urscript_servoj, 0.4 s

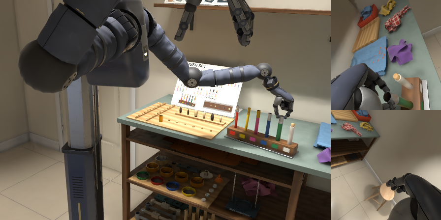R joints -49 80 105 116 98 -107 17, 315 -469 582, 0 0 -100, 100 0 0, 96, tips 15 -12 123, 21 106 124, 4 106 125, -13 107 122, -28 104 102. L joints 40 16 -9 64 19 -65 -2, 700 295 169, 0 1 -100, -100 5 0, 7, tips 16 -31 124, 16 -62 125, 7 -45 67, -10 -42 59, -22 -40 53. Torso joints 851. Base. Camera 282 -1073 643, -7 94 -33, 100 9 3
servoj([-0.8522, 1.3926, 1.8244, 2.0314, 1.7090, -1.8677, 0.3041]) # right
rq_move(0) # right
set_thumb([0.015, -0.012, 0.123]) # right
set_index([0.021, 0.106, 0.124]) # right
set_middle([0.004, 0.106, 0.125]) # right
set_ring([-0.013, 0.107, 0.122]) # right
set_little([-0.028, 0.104, 0.102]) # right
servoj([0.6918, 0.2759, -0.1629, 1.1103, 0.3305, -1.1274, -0.0359]) # left
rq_move(236) # left
set_thumb([0.016, -0.031, 0.124]) # left
set_index([0.016, -0.062, 0.125]) # left
set_middle([0.007, -0.045, 0.067]) # left
set_ring([-0.010, -0.042, 0.059]) # left
set_little([-0.022, -0.040, 0.053]) # left
set_torso([0.851])
set_base([0.000, 0.000, 0.0000])

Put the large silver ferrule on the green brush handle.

servoj([0.6640, 0.2773, -0.1576, 1.1406, 0.3319, -1.1137, -0.0301]) # left
rq_move(221) # left
set_thumb([0.015, -0.027, 0.124]) # left
set_index([0.016, -0.066, 0.125]) # left
set_little([-0.021, -0.040, 0.053]) # left
set_base([0.000, 0.000, -0.0004])
